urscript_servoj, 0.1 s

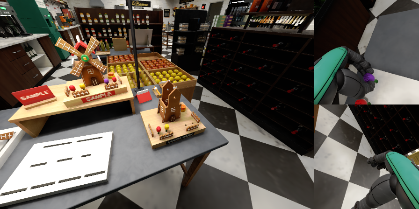R joints 85 135 -45 132 97 -80 43, 278 -487 293, 1 0 -100, 78 -62 1, 96, tips 15 -12 123, 21 106 124, 4 106 125, -13 107 122, -28 104 102. L joints 89 76 -84 42 72 -52 35, 480 786 67, 2 0 -100, -49 -87 -1, 14, tips 15 -32 124, 24 -59 126, 6 -62 125, -10 -40 60, -21 -40 54. Torso joints 210. Base. Head -4 30. Camera 163 -7 449, 77 -7 -63, -8 -100 1
servoj([1.4881, 2.3526, -0.7778, 2.3026, 1.6861, -1.4037, 0.7512]) # right
rq_move(0) # right
set_thumb([0.015, -0.012, 0.123]) # right
set_index([0.021, 0.106, 0.124]) # right
set_middle([0.004, 0.106, 0.125]) # right
set_ring([-0.013, 0.107, 0.122]) # right
set_little([-0.028, 0.104, 0.102]) # right
servoj([1.5455, 1.3186, -1.4594, 0.7324, 1.2553, -0.9126, 0.6099]) # left
rq_move(218) # left
set_thumb([0.015, -0.032, 0.124]) # left
set_index([0.024, -0.059, 0.126]) # left
set_middle([0.006, -0.062, 0.125]) # left
set_ring([-0.010, -0.040, 0.060]) # left
set_little([-0.021, -0.040, 0.054]) # left
set_torso([0.210])
set_base([0.000, 0.000, 0.0000])
set_head([-0.0778, 0.5173])

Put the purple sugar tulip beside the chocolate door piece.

servoj([1.5490, 1.3191, -1.4579, 0.7331, 1.2530, -0.9163, 0.6086]) # left
rq_move(254) # left
set_thumb([0.016, -0.042, 0.121]) # left
set_index([0.023, -0.054, 0.124]) # left
set_middle([0.006, -0.056, 0.123]) # left
set_ring([-0.010, -0.041, 0.057]) # left
set_little([-0.021, -0.040, 0.052]) # left
